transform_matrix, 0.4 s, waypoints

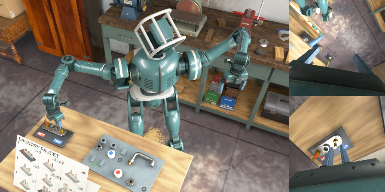R 211 -606 116, -1 0 -100, 82 58 -1, 22. L 310 354 324, 0 0 -100, 0 100 0, 110. Base. Camera 1277 -284 1384, -68 12 -72, 17 98 -1
right matrix: -0.577 0.817 -0.006 0.211 0.817 0.577 -0.002 -0.606 0.002 -0.006 -1.000 0.116; gripper: 0.022
left matrix: -1.000 -0.001 0.001 0.310 -0.001 1.000 -0.001 0.354 -0.001 -0.001 -1.000 0.324; gripper: 0.110
base: 0.000 0.000 0.000

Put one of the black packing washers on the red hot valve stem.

right matrix: -0.577 0.817 -0.009 0.317 0.817 0.577 -0.001 -0.503 0.004 -0.008 -1.000 0.128; gripper: 0.034
left matrix: -1.000 -0.001 0.001 0.310 -0.001 1.000 -0.001 0.354 -0.001 -0.001 -1.000 0.325
